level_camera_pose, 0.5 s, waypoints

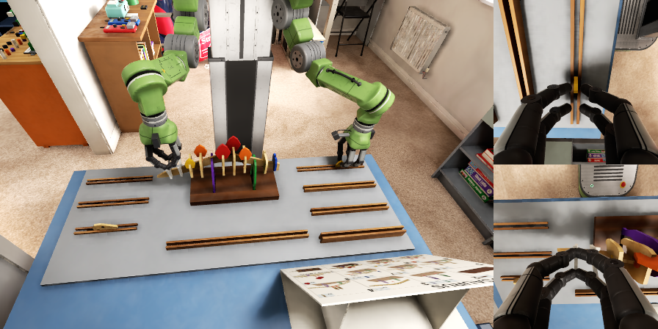R -211 553 511, 0 100 0, 99 0 11, 0, tips 18 -4 145, 18 5 145, -18 5 145, -18 -6 145. L 376 650 627, -1 100 0, -11 0 99, 12, tips 18 14 146, 18 -14 147, -18 -14 147, -18 14 147. Base. Camera 698, 3 74 68, 100 -4 0
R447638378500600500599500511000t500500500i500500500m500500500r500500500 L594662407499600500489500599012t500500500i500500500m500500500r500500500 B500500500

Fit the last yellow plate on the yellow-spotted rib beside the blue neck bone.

Rt500524486i500466477m500465476r500535477 L594663407499600500489500599000t500492500i500508500m500509499r500491499
